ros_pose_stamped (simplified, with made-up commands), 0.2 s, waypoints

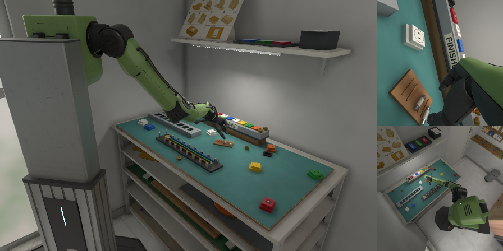R 478 -577 896, -9 -54 -84, 98 -19 1, 31, tips 15 15 125, 15 78 126, 6 44 74, -10 40 66. Base. Camera -777 -559 1483, 91 14 -40, 16 -99 1
pose: {position: {x: 0.4781, y: -0.5770, z: 0.8957}, orientation: {x: 0.741, y: 0.608, z: -0.216, w: 0.185}}
gripper: {position: 0.0308}
thumb: {thumb_x: 0.0147, thumb_y: 0.0152, thumb_z: 0.1245}
index: {index_x: 0.0150, index_y: 0.0782, index_z: 0.1256}
middle: {middle_x: 0.0062, middle_y: 0.0437, middle_z: 0.0745}
ring: {ring_x: -0.0099, ring_y: 0.0401, ring_z: 0.0661}
base: {forward: 0.0000, left: 0.0000, turn_left: 0.000}

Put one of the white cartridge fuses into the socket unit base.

pose: {position: {x: 0.4681, y: -0.6042, z: 0.8863}, orientation: {x: 0.734, y: 0.610, z: -0.229, w: 0.193}}
gripper: {position: 0.0305}
thumb: {thumb_x: 0.0148, thumb_y: 0.0152, thumb_z: 0.1245}
index: {index_x: 0.0150, index_y: 0.0787, index_z: 0.1257}
middle: {middle_x: 0.0065, middle_y: 0.0437, middle_z: 0.0747}
ring: {ring_x: -0.0099, ring_y: 0.0401, ring_z: 0.0667}
base: {forward: 0.0001, left: 0.0000, turn_left: 0.000}
